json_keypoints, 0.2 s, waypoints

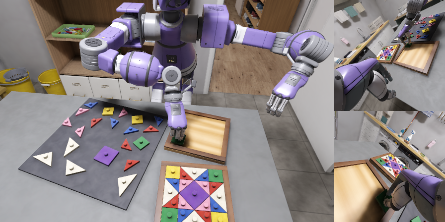R 527 76 49, 1 1 -100, 97 24 1, 3, tips 15 32 124, 16 57 126, 7 44 66, -10 42 59. L 446 404 151, 0 0 -100, -76 65 0, 25, tips 15 -27 124, 21 -67 125, 4 -67 125, -12 -67 122. Base. Camera 1040 86 638, -74 -8 -67, -11 99 1
{"right": {"points": [525.5, 75.2, 168.7, 515.6, 73.5, 48.5, 537.8, 79.1, 48.8], "thumb": [14.9, 32.5, 124.1], "index": [16.0, 56.7, 125.6], "middle": [6.5, 44.1, 66.0], "ring": [-10.1, 41.6, 58.6]}, "left": {"points": [445.1, 403.9, 270.6, 428.5, 418.4, 150.5, 462.7, 389.1, 150.7], "thumb": [15.0, -26.8, 124.5], "index": [21.0, -66.9, 125.5], "middle": [4.1, -67.0, 125.2], "ring": [-12.4, -67.1, 121.6]}, "base": [0.0, 0.0, 0.000]}

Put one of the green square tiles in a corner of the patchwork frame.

{"right": {"points": [527.0, 73.7, 162.7, 518.6, 72.3, 42.5, 538.0, 77.2, 42.8], "thumb": [15.1, 38.1, 123.1], "index": [16.2, 51.6, 124.2], "middle": [6.4, 44.0, 65.8], "ring": [-10.0, 41.7, 58.5]}, "left": {"points": [445.0, 403.8, 270.7, 428.6, 418.2, 150.6, 462.5, 389.1, 150.8], "thumb": [15.2, -26.8, 124.5], "index": [20.9, -67.0, 124.6], "middle": [4.1, -66.5, 125.4], "ring": [-12.5, -67.0, 121.7]}, "base": [-0.2, -0.2, 0.000]}
